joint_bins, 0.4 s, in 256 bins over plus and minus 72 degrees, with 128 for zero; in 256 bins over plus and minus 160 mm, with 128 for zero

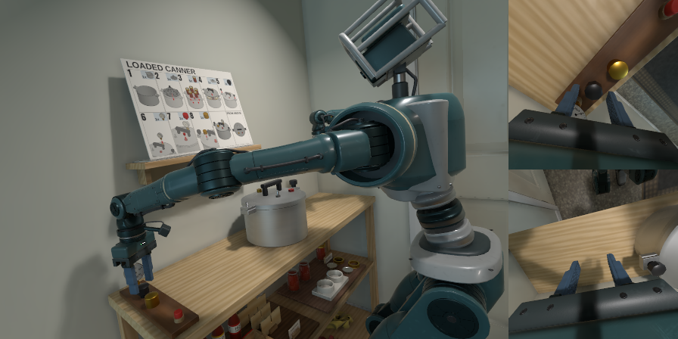R joints 119 58 -108 113 -73 91 -127, 405 -254 232, -1 0 -100, 0 100 0, 50. L joints 87 54 -106 44 -78 76 -161, 528 541 53, -1 0 -100, -49 87 1, 50. Torso joints 372. Base. Camera -151 789 397, 68 -73 -13, -74 -67 -12

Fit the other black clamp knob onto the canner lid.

121 101 129 112 130 120 136 116 124 126 128 125 129 125 127 24 129 128 128 128
